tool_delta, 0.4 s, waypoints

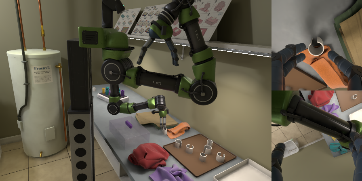R 94 110 708, 0 100 0, 99 0 15, 126, tips 0 -75 146, 12 74 147, -12 74 147. L 252 669 1203, 18 98 -1, 28 -5 96, 44, tips 0 31 146, 12 -30 147, -12 -30 147. Base. Camera 1590, 2 32 95, 100 -5 0

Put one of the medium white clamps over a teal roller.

R500500500500500500500 L500499526500500500493t500495500i500505500m500505500 B500500500
